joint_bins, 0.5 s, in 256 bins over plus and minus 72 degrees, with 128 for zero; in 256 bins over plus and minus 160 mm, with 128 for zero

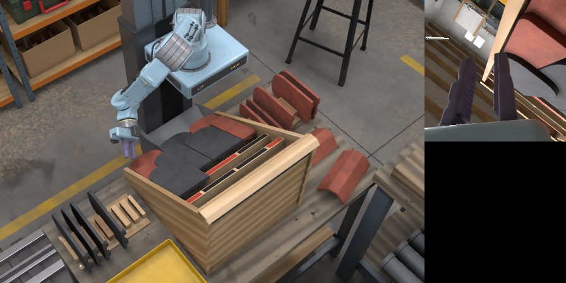R joints 42 56 -40 127 -8 -106 11, 326 -471 146, 81 -48 -35, 9 68 -72, 20. Torso joints 504. Base. Camera 1322 -985 1723, -44 39 -81, 64 76 2

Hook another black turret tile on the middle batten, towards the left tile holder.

151 135 128 96 90 129 173 70 129 128 128 128
